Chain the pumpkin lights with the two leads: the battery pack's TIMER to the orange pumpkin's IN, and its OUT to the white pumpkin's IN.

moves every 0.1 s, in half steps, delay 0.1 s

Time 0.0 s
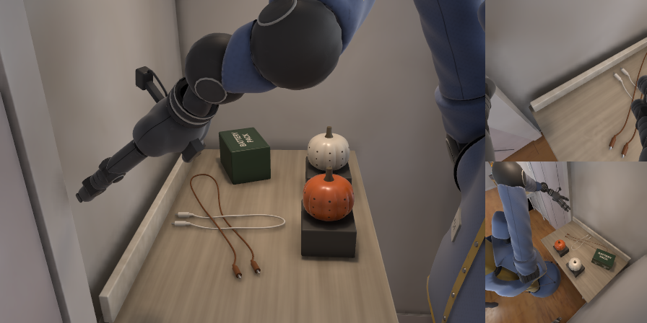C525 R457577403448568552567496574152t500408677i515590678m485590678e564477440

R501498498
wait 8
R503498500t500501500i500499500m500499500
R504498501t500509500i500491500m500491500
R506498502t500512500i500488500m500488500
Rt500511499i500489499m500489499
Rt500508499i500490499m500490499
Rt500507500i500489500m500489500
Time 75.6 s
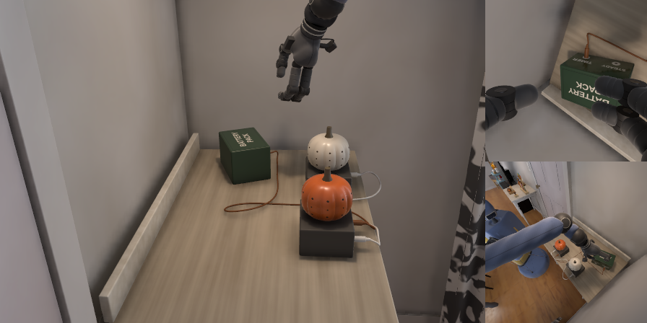C525 R522586544467584543515550415058t500459666i515539667m485539668e655515470

done
